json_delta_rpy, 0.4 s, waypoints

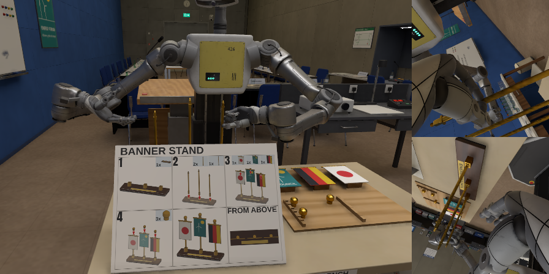R 407 -427 293, 23 91 33, -10 36 -93, 104, tips 9 -10 133, 25 112 135, 7 113 135, -11 113 131. L 473 -69 227, 12 -97 -23, 99 13 -2, 0, tips 18 -43 122, 19 -61 123, 7 -48 68, -11 -46 61. Base. Camera 1481 -293 509, -94 15 -31, 15 99 2

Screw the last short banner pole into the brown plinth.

{"right": {"position": {"x": -0.1, "y": 0.1, "z": 0.1}}, "left": {"position": {"x": 0.2, "y": -0.5, "z": -5.2}, "rotation": {"roll": 0.0, "pitch": -0.1, "yaw": 0.0}, "thumb": {"thumb_x": 0.0, "thumb_y": -24.0, "thumb_z": -13.0}, "index": {"index_x": 4.8, "index_y": 20.8, "index_z": -12.8}, "middle": {"middle_x": 0.0, "middle_y": 0.0, "middle_z": -0.1}, "ring": {"ring_x": 0.0, "ring_y": 0.5, "ring_z": -0.1}}}
